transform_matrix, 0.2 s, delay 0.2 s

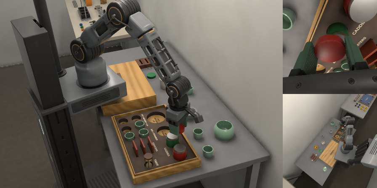R 227 -444 913, 0 1 -100, -92 -39 -1, 51. Base. Camera -351 -1250 1725, 39 74 -55, 86 -51 -7
matrix: 0.386 -0.922 0.004 0.227 -0.922 -0.386 0.014 -0.444 -0.011 -0.009 -1.000 0.913; gripper: 0.051
base: 0.000 0.000 0.000

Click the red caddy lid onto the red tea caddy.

matrix: 0.277 -0.961 0.004 0.189 -0.961 -0.277 0.006 -0.504 -0.005 -0.005 -1.000 0.901; gripper: 0.041
